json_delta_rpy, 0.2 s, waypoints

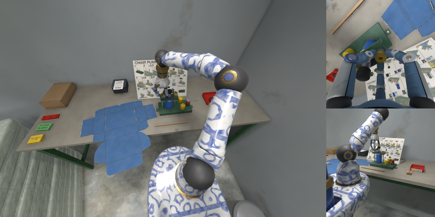R 536 52 167, 1 0 -100, 92 38 1, 22, tips 0 -18 146, 17 10 146, -17 9 145. Base. Head -10 51. Camera 15 138 679, 61 -11 -78, -17 -99 0

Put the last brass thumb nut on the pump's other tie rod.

{"arm": {"position": {"x": 0.1, "y": 0.0, "z": -5.3}, "rotation": {"roll": 0.0, "pitch": 0.0, "yaw": -0.5}, "grip": 0.04, "thumb": {"thumb_x": 0.0, "thumb_y": 11.1, "thumb_z": -5.0}, "index": {"index_x": -12.2, "index_y": -9.1, "index_z": -7.1}, "middle": {"middle_x": 10.4, "middle_y": -7.1, "middle_z": -5.3}}, "base": {"forward": 0.1, "left": 0.0, "turn_left": 0.0}, "head": {"pan": -0.1, "tilt": -0.1}}
